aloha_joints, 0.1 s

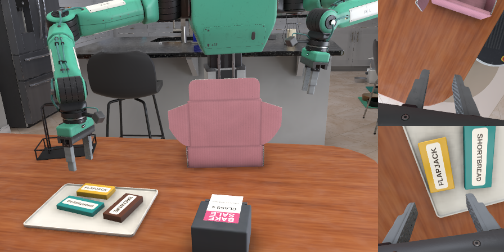R joints 73 66 -96 81 85 -67 -50, 582 -531 105, 1 -1 -100, 92 -39 1, 71. L joints 92 52 -103 126 86 -72 -17, 452 176 241, -1 -14 -99, -100 1 1, 34. Torso joints 706. Base. Camera 1578 -271 542, -94 5 -33, 7 100 -5
[1.598, 0.900, -1.795, 2.194, 1.508, -1.263, -0.289, 0.31, 1.267, 1.150, -1.667, 1.419, 1.484, -1.175, -0.875, 0.65, 0.706, 0.000, 0.000, 0.000]

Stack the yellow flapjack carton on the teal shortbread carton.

[1.597, 0.900, -1.795, 2.194, 1.508, -1.263, -0.290, 0.31, 1.225, 1.086, -1.669, 1.376, 1.473, -1.139, -0.859, 0.62, 0.706, 0.000, 0.000, 0.000]
